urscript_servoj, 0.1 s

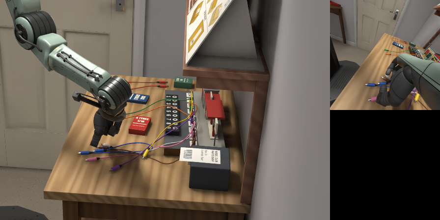R joints 47 25 56 25 -111 -113, 402 -257 49, -26 5 -96, 27 96 -2, 21, tips 22 28 129, 23 85 130, 7 52 89, -13 48 79. Torso joints 794. Camera 402 -1720 866, 12 89 -44, 99 -11 5
servoj([0.8180, 0.4361, 0.9827, 0.4303, -1.9412, -1.9740])
rq_move(208)
set_thumb([0.022, 0.028, 0.129])
set_index([0.023, 0.085, 0.130])
set_middle([0.007, 0.052, 0.089])
set_ring([-0.013, 0.048, 0.079])
set_torso([0.794])

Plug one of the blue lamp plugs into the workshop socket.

servoj([0.8481, 0.4611, 0.9140, 0.4246, -1.9364, -2.0141])
set_middle([0.007, 0.052, 0.090])
